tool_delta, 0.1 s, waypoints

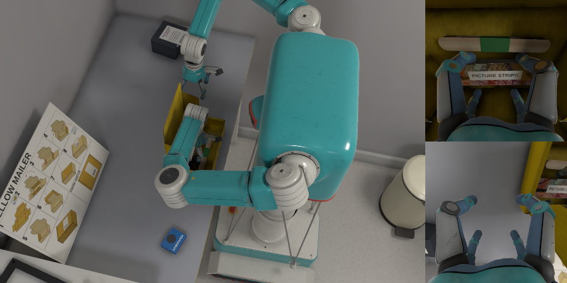R -42 1356 1041, 0 100 0, -82 0 -57, 86, tips 0 -49 123, 50 0 123, 0 50 123, -50 0 123. L -51 1455 846, -9 100 2, 52 6 -85, 89, tips 0 51 123, 51 0 123, 0 -51 123, -51 0 123. Base. Camera 2283, 1 86 51, 100 -2 0

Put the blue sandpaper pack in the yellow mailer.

R500500500500500500501t500500500i500500500m500500500r500500500 L501502461500500500501t500501500i500500500r500500500 B499500500
